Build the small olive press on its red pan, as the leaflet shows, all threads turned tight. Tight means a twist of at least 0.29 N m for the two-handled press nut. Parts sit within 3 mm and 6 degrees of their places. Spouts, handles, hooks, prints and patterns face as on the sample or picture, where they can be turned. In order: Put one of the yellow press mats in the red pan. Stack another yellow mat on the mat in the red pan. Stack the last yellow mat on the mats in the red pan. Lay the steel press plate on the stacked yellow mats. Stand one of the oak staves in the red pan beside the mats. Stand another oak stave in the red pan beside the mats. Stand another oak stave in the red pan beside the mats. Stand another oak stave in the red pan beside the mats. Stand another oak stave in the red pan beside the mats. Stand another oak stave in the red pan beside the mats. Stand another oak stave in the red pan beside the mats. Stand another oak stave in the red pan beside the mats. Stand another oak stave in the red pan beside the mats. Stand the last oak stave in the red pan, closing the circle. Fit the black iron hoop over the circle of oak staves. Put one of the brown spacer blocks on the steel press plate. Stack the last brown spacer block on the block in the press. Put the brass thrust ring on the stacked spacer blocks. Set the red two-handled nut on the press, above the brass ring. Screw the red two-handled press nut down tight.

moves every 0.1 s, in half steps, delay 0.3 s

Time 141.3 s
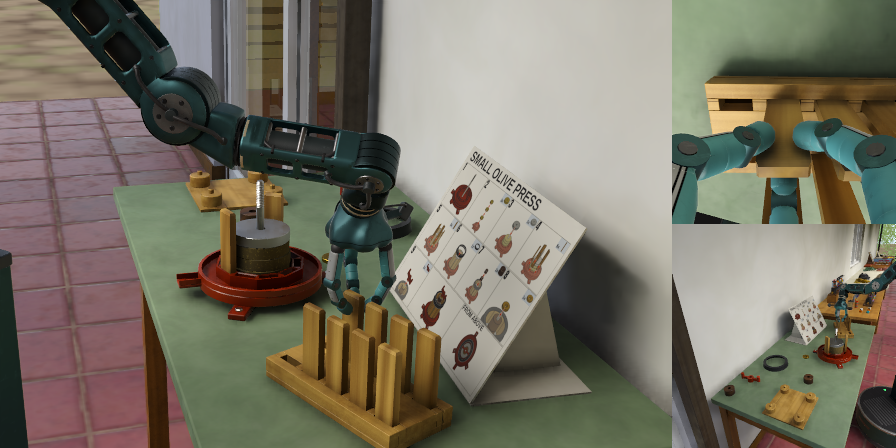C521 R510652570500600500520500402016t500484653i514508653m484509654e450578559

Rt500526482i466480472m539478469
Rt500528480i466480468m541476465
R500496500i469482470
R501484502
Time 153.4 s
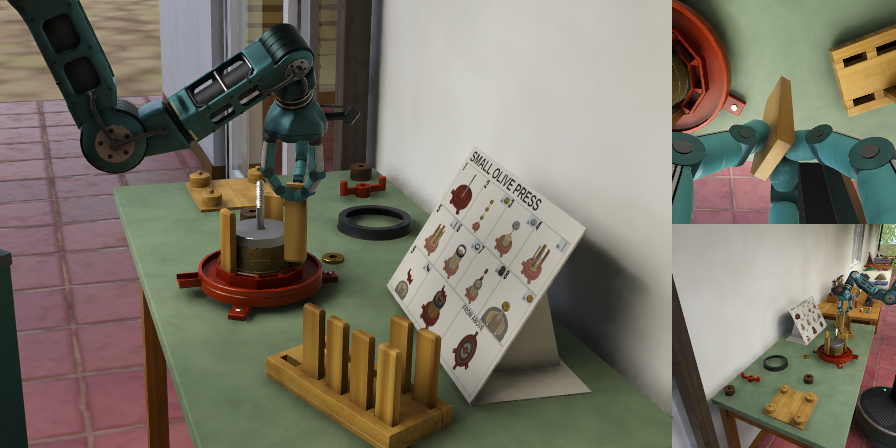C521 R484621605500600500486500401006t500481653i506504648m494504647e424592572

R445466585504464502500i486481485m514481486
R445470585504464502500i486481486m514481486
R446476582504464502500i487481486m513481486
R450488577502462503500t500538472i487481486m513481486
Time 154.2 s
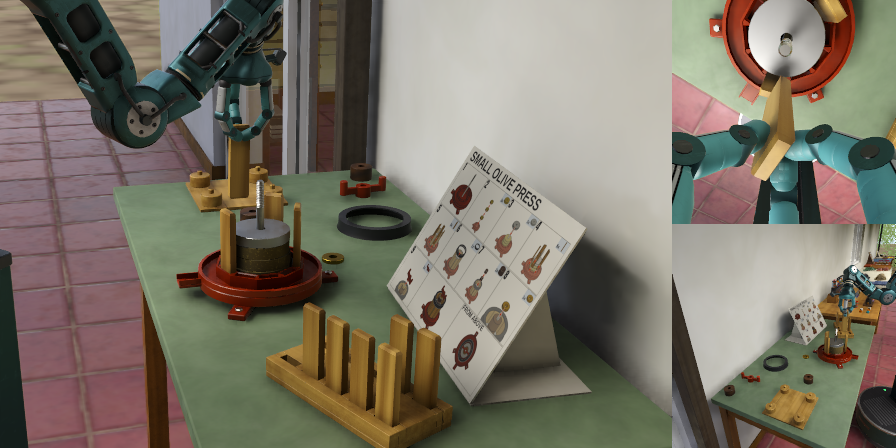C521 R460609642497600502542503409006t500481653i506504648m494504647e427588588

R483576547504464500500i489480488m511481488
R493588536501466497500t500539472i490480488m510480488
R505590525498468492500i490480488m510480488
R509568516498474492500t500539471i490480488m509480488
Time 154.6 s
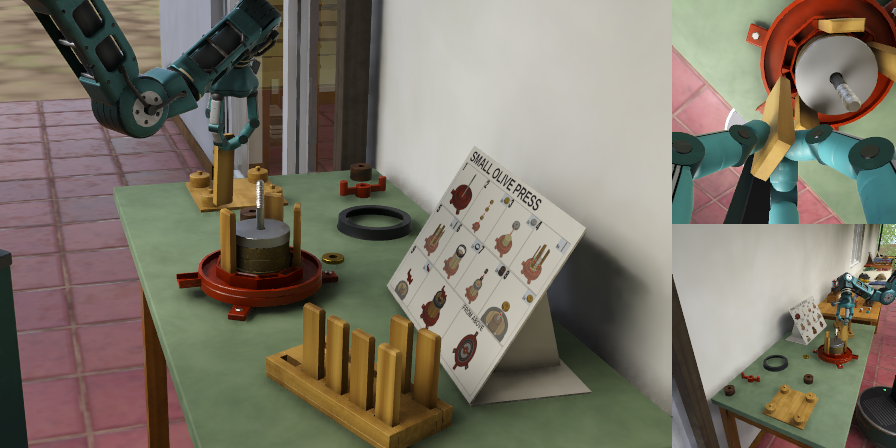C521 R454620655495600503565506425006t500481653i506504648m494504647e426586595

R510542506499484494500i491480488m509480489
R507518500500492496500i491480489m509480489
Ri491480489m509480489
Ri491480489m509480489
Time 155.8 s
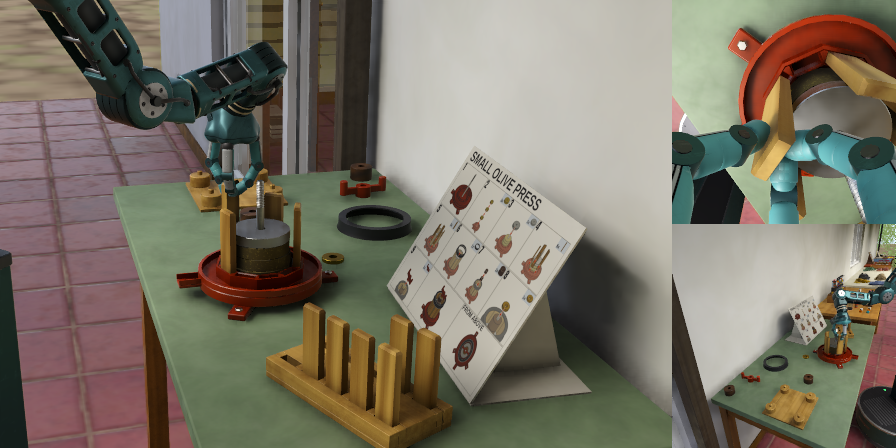C521 R456640659501600500581500441006t500481653i506504648m494504647e426584599

R500522500i492480489m508480489
R500524500i492480489m508480489
R500516500i492480489m508480489
Ri492480489m508480489
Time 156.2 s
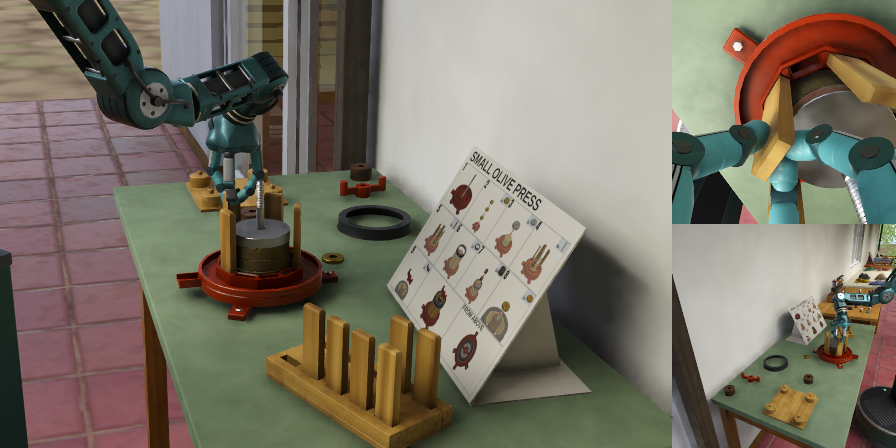C521 R457644658501600500581500441006t500481653i506504648m494504648e427584599

Ri492480489m508480489
Ri492480489m508480489
Rt500531480i491488492m509487492
Rt500512495i498495498m502495498
Rt500499500i501500500m499500500
Rt500499500m499501500
Rt500499500i502501500m498501500
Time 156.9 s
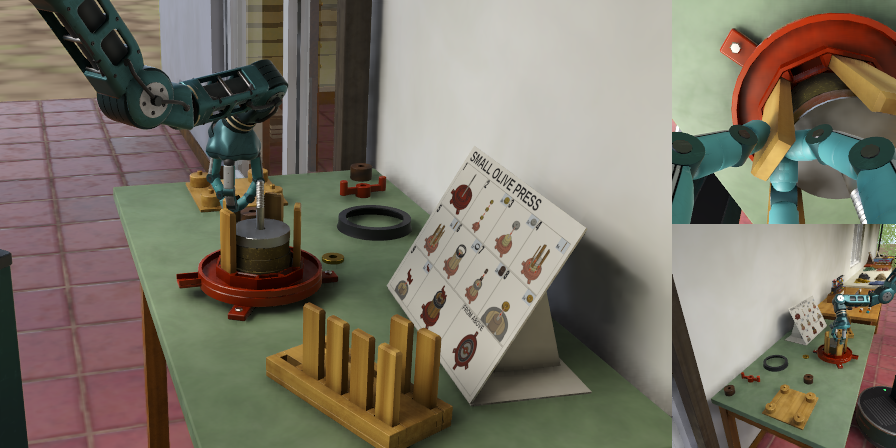C521 R457647658501600500581500441006t500481653i506504648m494504648e427584599

Rt500499499i502501500m498501500
Rt500496499i507504501m493504501
Rt500493499i513508503m487507503
Rt500495500i512507504m488507504
Rt500499500
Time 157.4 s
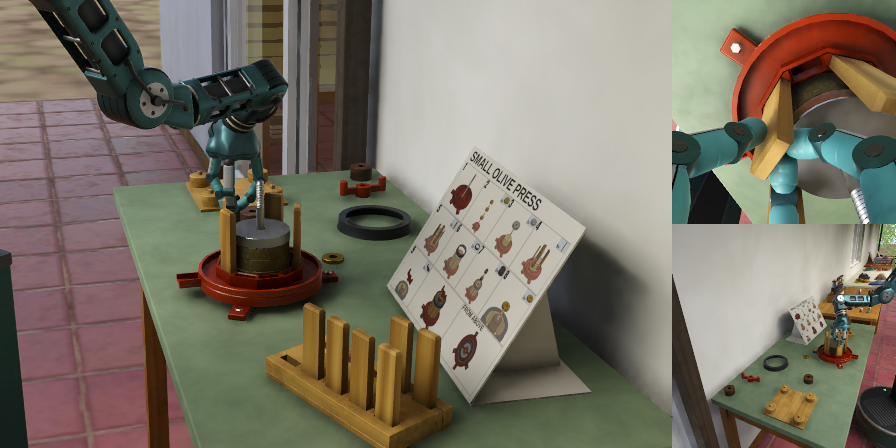C521 R457647658501600500581500441011t500478653i508505648m492505648e427584599

R500494500i504502502
R500472500m498501501
R500448500500502500500
R503438501501514497500
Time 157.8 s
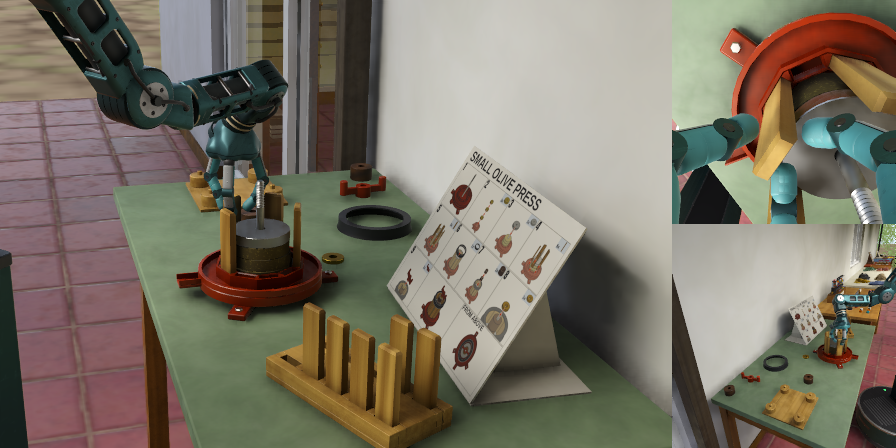C521 R457647658501600500581500441034t500472653i521512652m479512652e427584599

R508438498501528497500
R519440489502534499500
R532440479502536499500
R543448466500538500500
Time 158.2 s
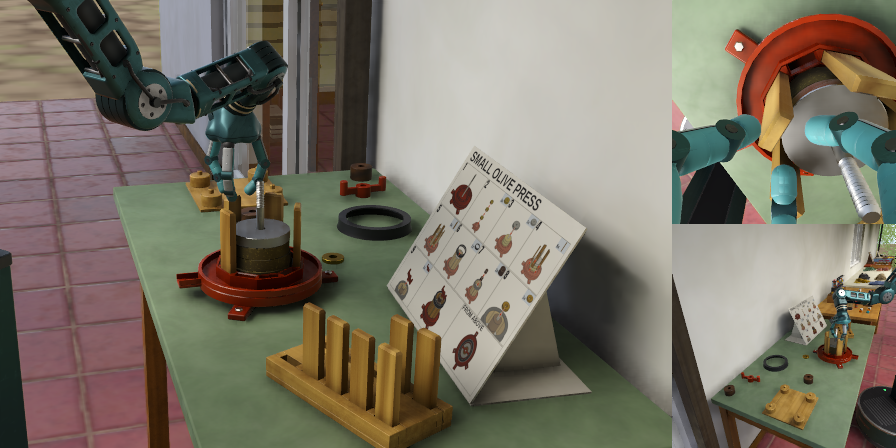C521 R457638659502600501578499438035t500473653i522513652m478513652e426585598

R549460453500538500500i501501500
R553476439500536500500
R554490429500536500500
R553502421499536503500
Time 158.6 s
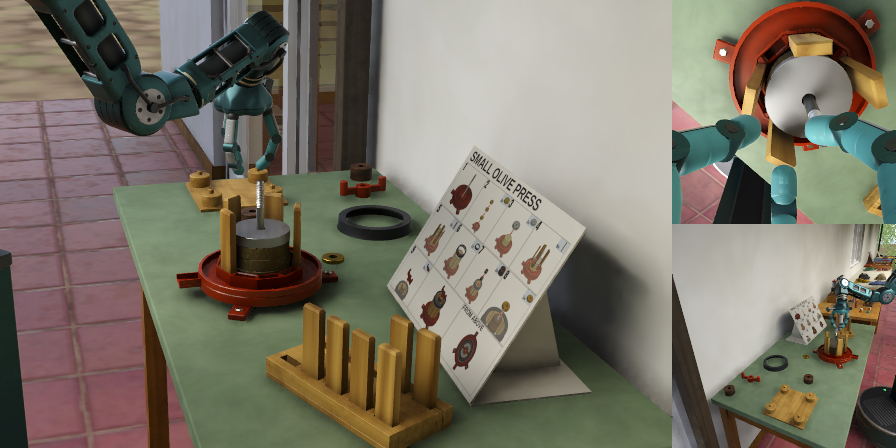C521 R462626655503600501562499421035t500473653i522513652m478513652e427586595

R552510414499536503500
R552518410498536501500
R551520408498536501500
R551520408498536501500
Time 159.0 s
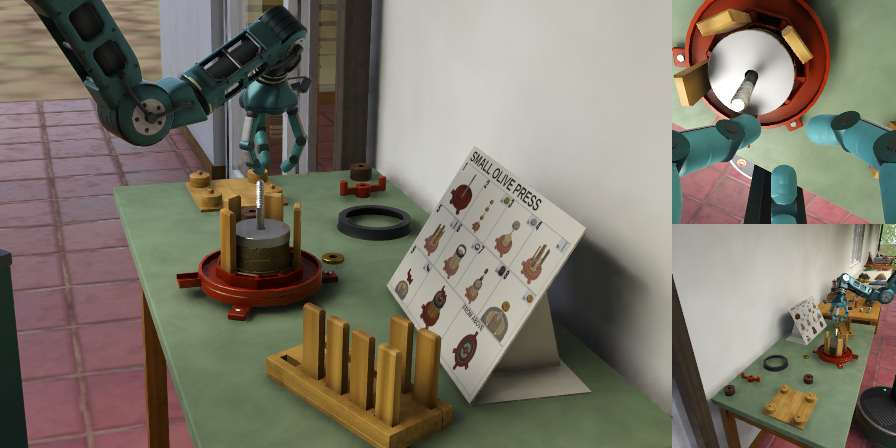C521 R475622639502600501534500406036t500473653i523513652m478513652e429587587

R549520409500534500500
R549518409500534500500
R551518408497534499500
R551518408497534499500
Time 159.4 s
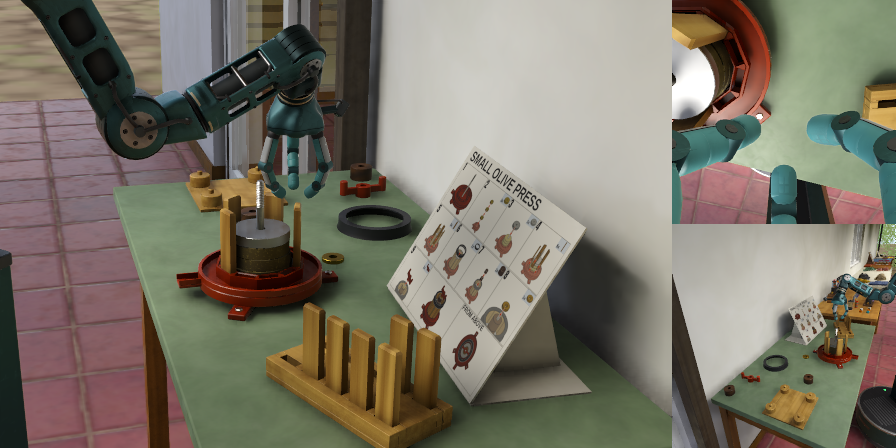C521 R486626619500600500506500400036t500473653i523513652m478513652e429589578

R551516408500534500500
R551516408500534500500
R551516408497534499500
R548516407497534499500
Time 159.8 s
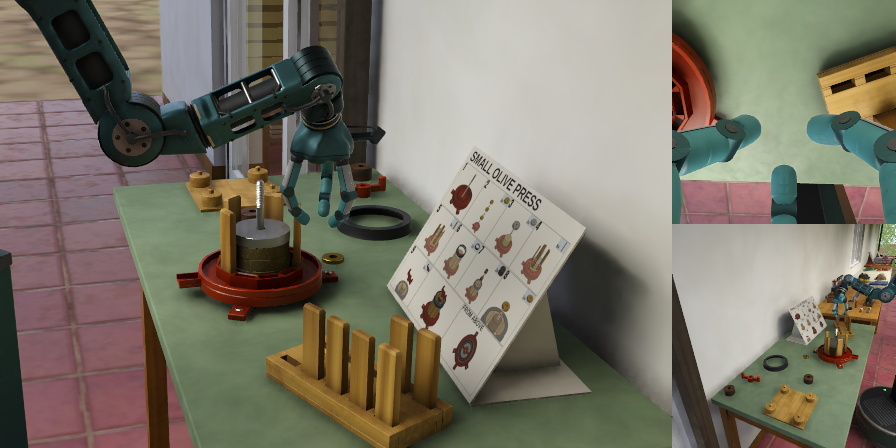C521 R496630601500600500484500401036t500473653i523513652m478513652e431590571

R546516408499536498500
R546520408499536498500
R546520408497534499500
R546522408499534498500
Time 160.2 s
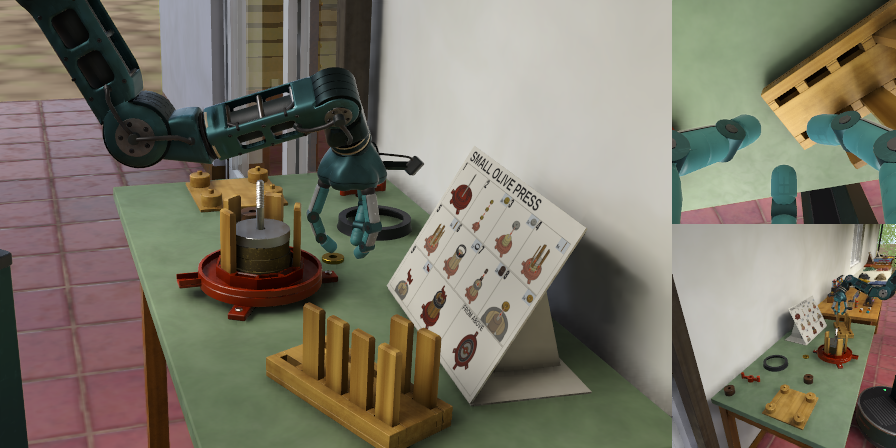C521 R509634578499600500455500411036t500473653i523513652m478513652e436587564

R544522417499532498500
R533518437499524498500
R521512460499516498500
R510506481
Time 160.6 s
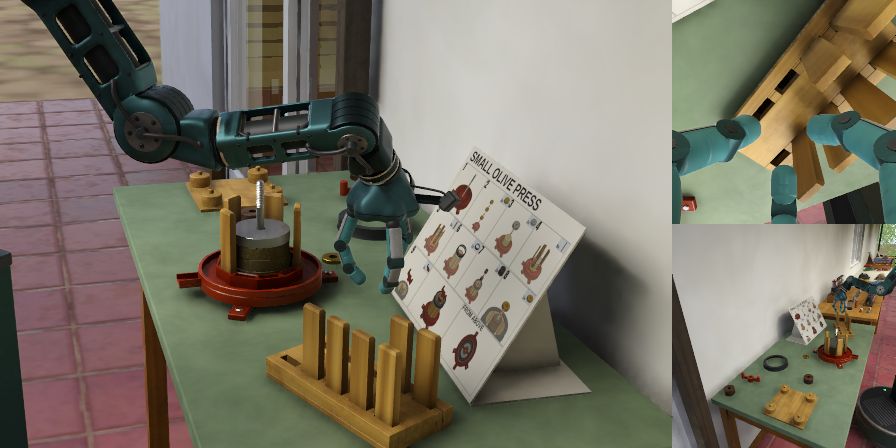C521 R519638558499600500433500426036t500473653i523513652m478513652e443583556

R502502496
hold
hold
hold
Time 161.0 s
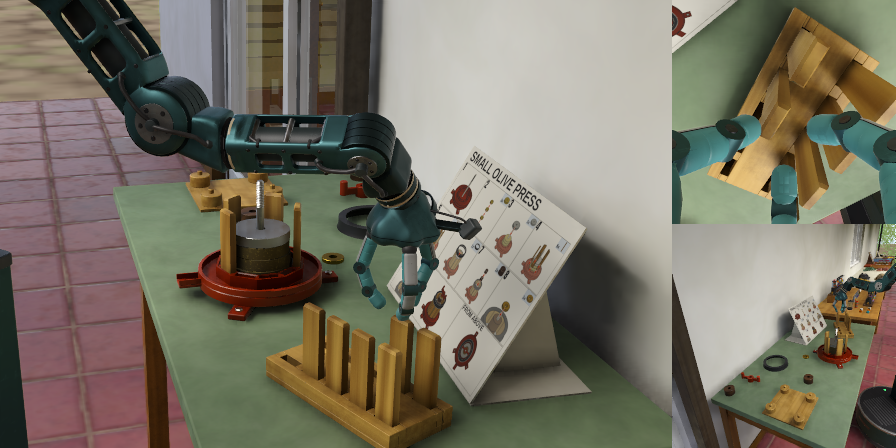C521 R524641548499600500424500435036t500473653i523513652m478513652e447580552

R500522500
R501544502
R501548502
R500540500
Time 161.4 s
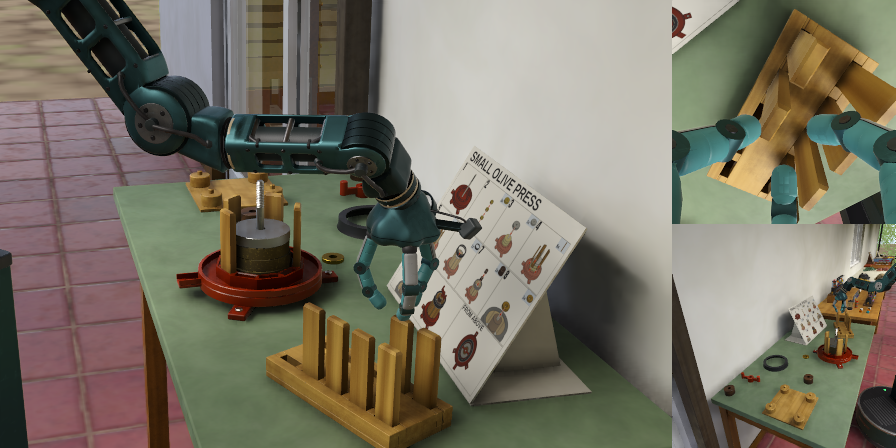C521 R524641548500600500424500435036t500473653i523513652m478513652e447580552

R498524501
R500508500
R500500500
hold
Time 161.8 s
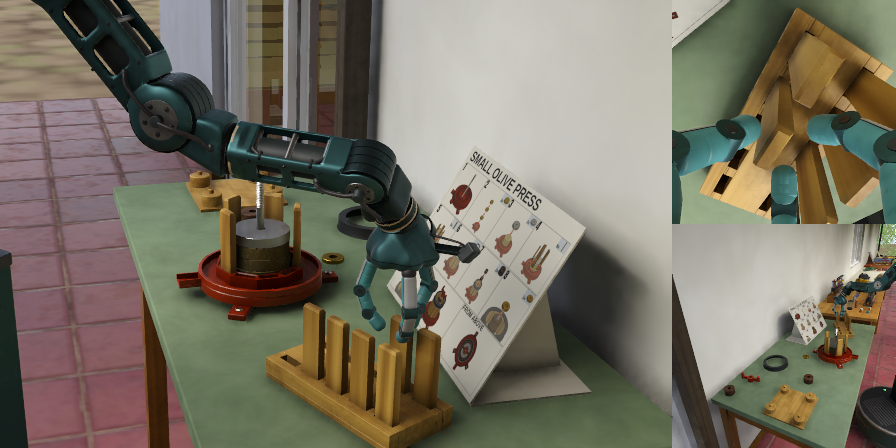C521 R524651548500600500424500435036t500473653i523513652m478513652e449578552

Rt500503500i498499500m502499500
Rt500505500i496498500m504498500
Rt500505500
Rt500505500i496497500m504498500
Rt500505500i496497500m504498500
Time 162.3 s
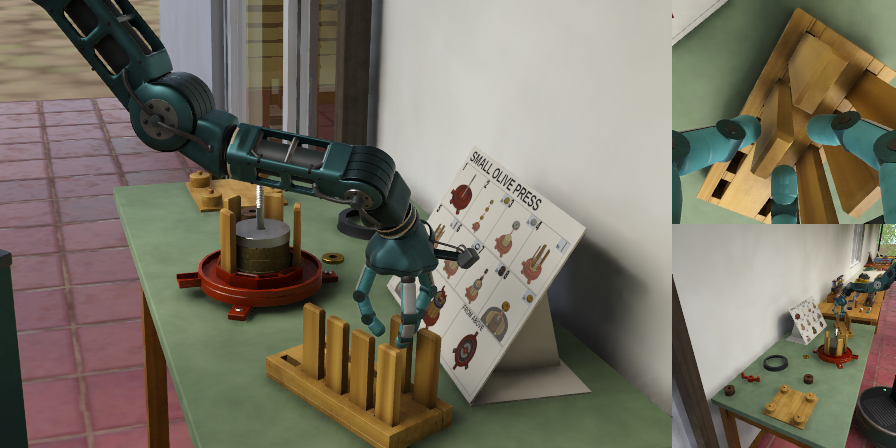C521 R524652548500600500424500435035t500474652i523513652m478513652e449578552

Rt500505500i496497500m504498500
Rt500505500i496497500m504497500
Rt500501500i495497500m505497500
Ri495497500m505497500
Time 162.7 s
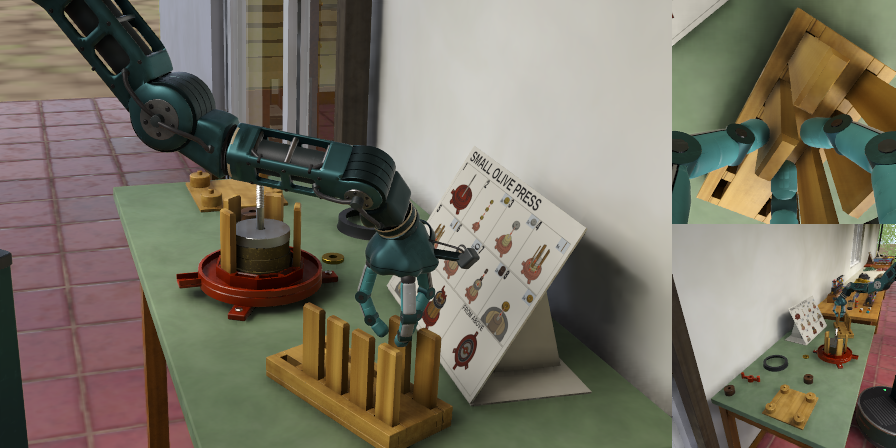C521 R524652548500600500424500435024t500481653i518510653m482510653e449578552

Rt500500499i494497499m501499499
Ri494497499
Rt500503499i498499499m503498499
Rt500515493i485491490m518490490
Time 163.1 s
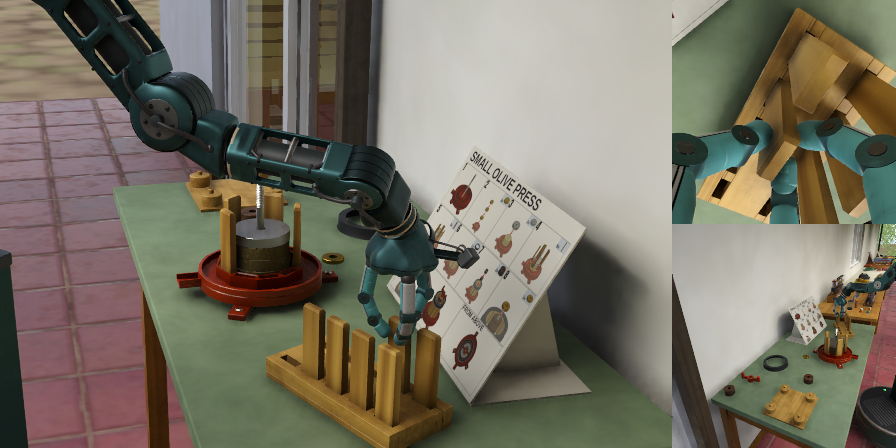C521 R524652548500600500424500435017t500482653i514508653m486508653e449578552

Rt500526486i472484478m531482478
R500498500t500534478i465480467m535479468
R500484500t500535477i470483473m529482473
R500470500t500534478i472483474m528483474
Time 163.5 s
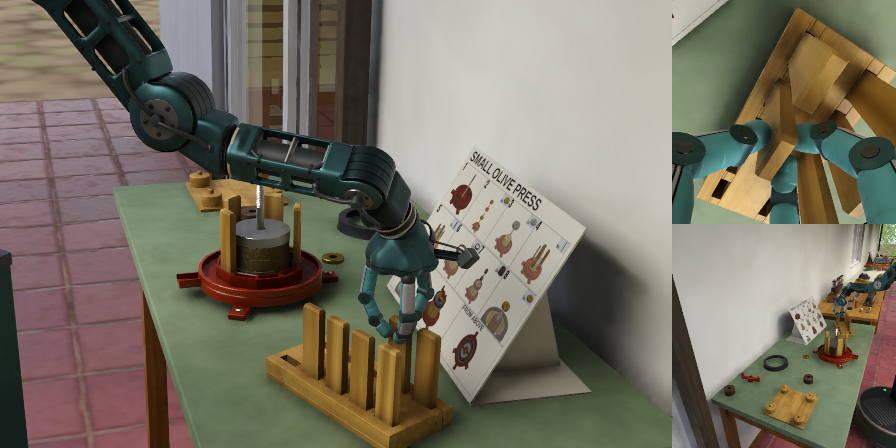C521 R524652548500600500424500435015t500481653i511507653m487507652e449578552

R500466500i472483475m527483475
R498470501i473483475m527482475
R498482501i473482475m527482475
R500494500t500534477i473482475m527482475
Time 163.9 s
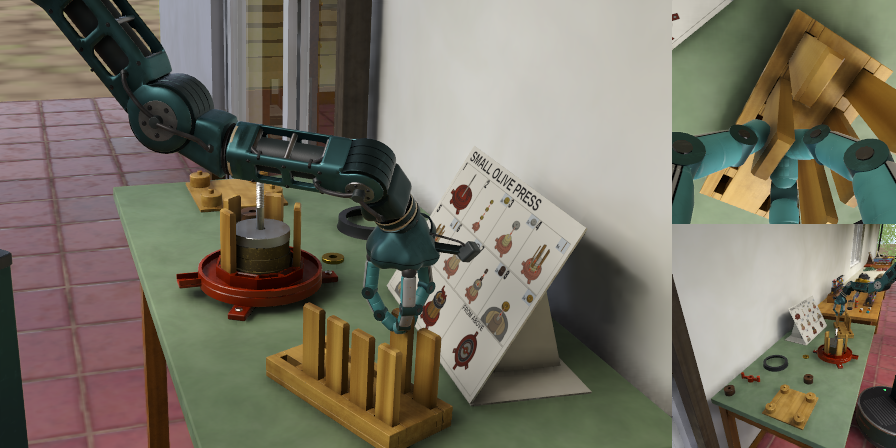C521 R524649548500600500424500435005t500481653i506503650m494503650e448579552

Ri473482475m526481475
Rt500535477i474481475m526481475
R499498503i474481475m526481475
R492494523502492499500i474481475m526481475
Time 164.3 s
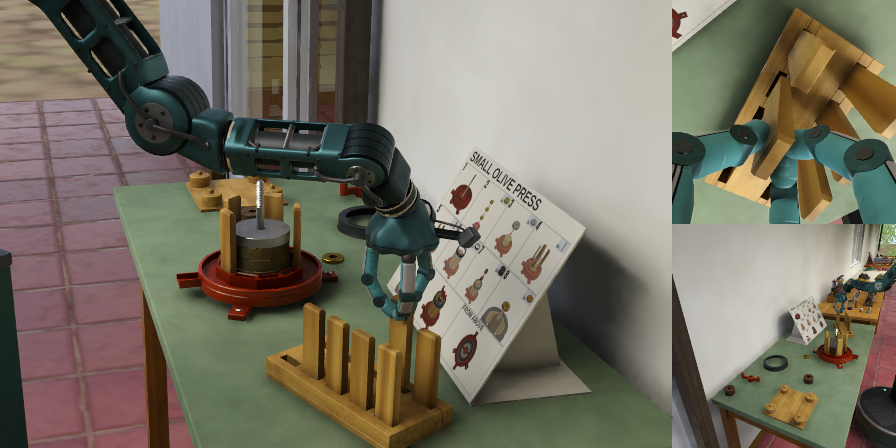C521 R524645548500600500424500435005t500481653i506503650m494503650e447580552

R484490544502482499500i474480475m525480475
R475486568500474500500i475480476m525480476
R467482582500468500500i475480476m525480476
R461482588500466500500t500535476i475480476m525480476
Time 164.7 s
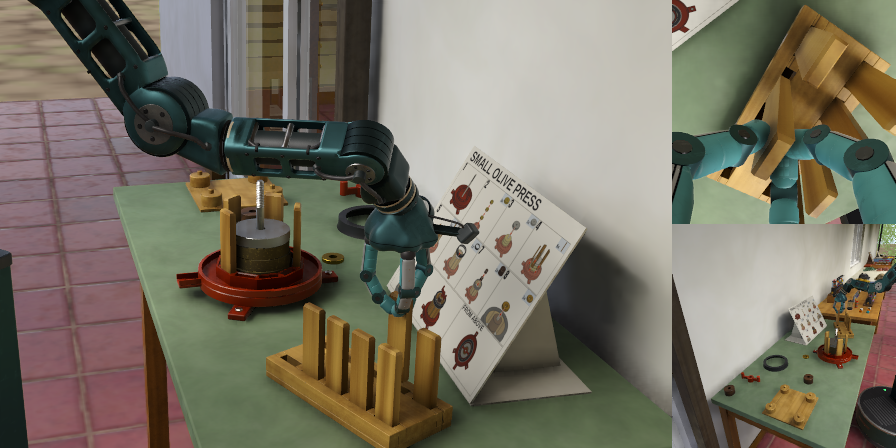C521 R523644551500600500427500432005t500481653i506503650m494503650e446580553

R456486588501466502500i475480476m524480476
R452490585501466502500i476480476m524480476
R451492584500466500500i476480476m524479476
R449496583500466500500i476479477m524479477
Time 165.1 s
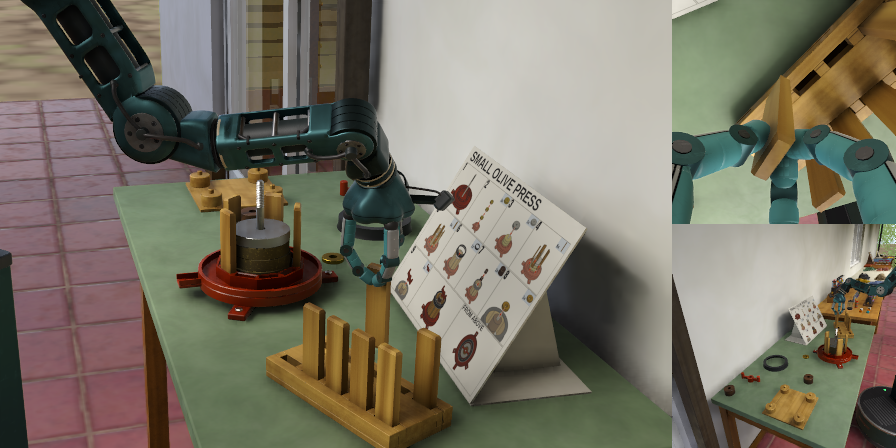C521 R516640569501600500445500416005t500481653i506503650m494503650e441585560

R447496584501466502500i477479477m523479477
R447496584501466502500i477479477m523479477
R446496582501464502500t500536475i477479477m523479477
R446496582503466501500i477479478m522479478
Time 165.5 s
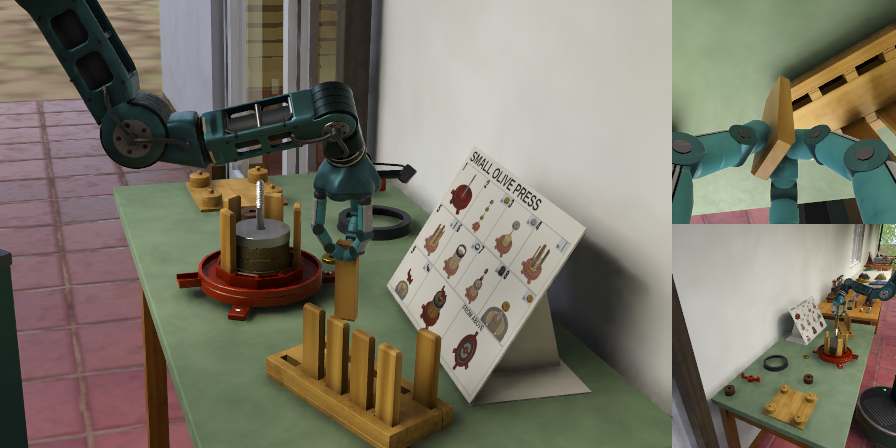C521 R506639585501600500466500406005t500481653i506503650m494503650e434588566

R446496582502466499500i478479478m522479478
R444496583500466500500i478479478m522479478
R443496581501466502500i478479478m522479478
R446498578501466502500i479479479m521479479
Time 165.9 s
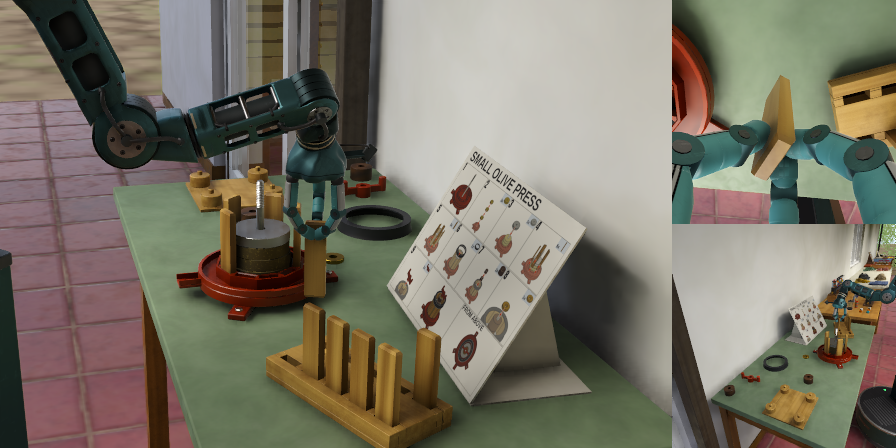C521 R494638603500600500492500400005t500481653i506503650m494503650e429591572

R450500573500468500500i479479479m521478479
R460500558501476502500i479479479m521478479
R473502537503484501500t500536474i479478479m520478479
R487502517i480478479m520478479
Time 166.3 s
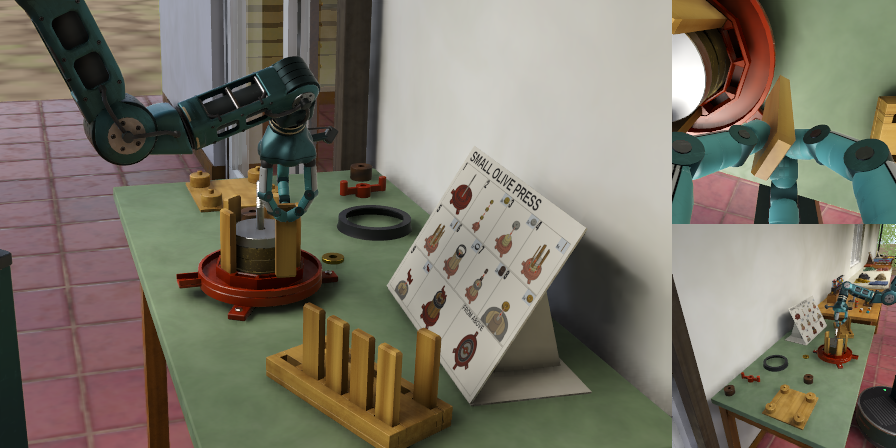C521 R480637623500600500521500402005t500481653i506503650m494503650e425591578

R496500505500498500500i480478480m520478480
Ri480478480m520478480
R500500500501500502500i481478480m519478480
Rt500537474i481478480m519478480
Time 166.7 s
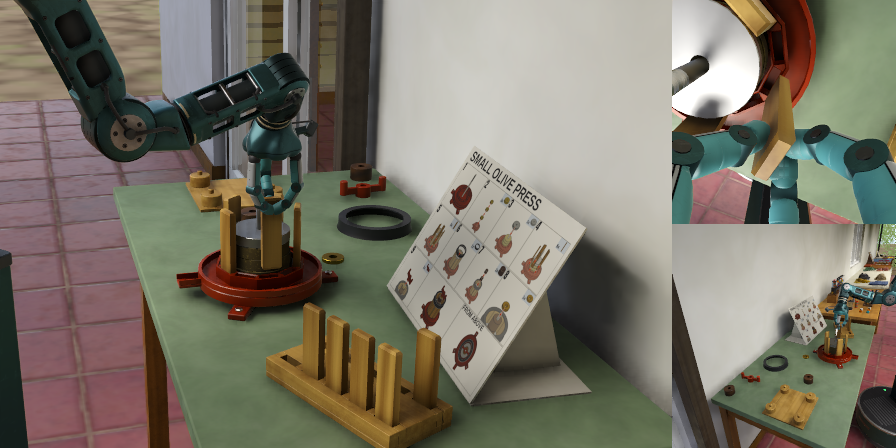C521 R475638630500600501531500405005t500481652i506503650m494503650e424591581

Ri481478481m519478481
Ri481478481m518478481
R496508509497500499500i482478481m518478481
R493518516496500498500i482478481m518477481
R495520512i482477481m517477481
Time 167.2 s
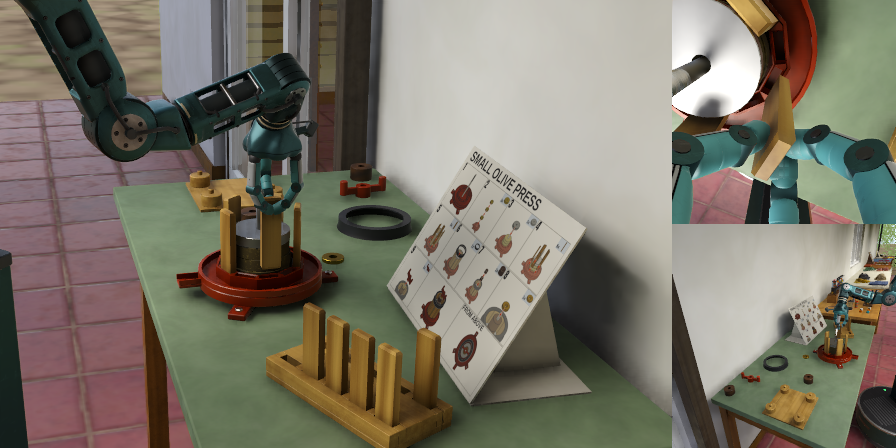C521 R475638630500600501531501405005t500481652i506503650m494503650e424591581

R498518504t500537473i483477481m517477481
R500516500i483477482m517477482
R500518500i483477482m517477482
R500524500i484477482m516477482
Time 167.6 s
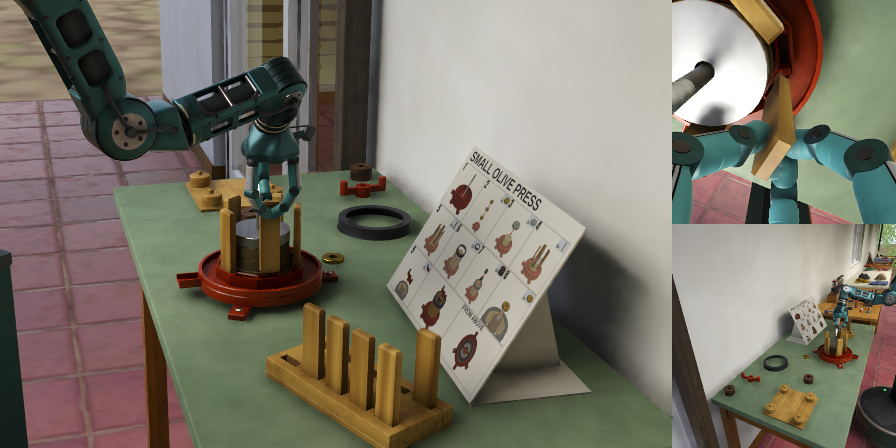C521 R474641633501600499531499405005t500482652i506503650m494503650e424591582

R500526500i484477482m516477482
R500516500i484477483m516477483
Ri484477483m515477483
Ri485477483m515477483
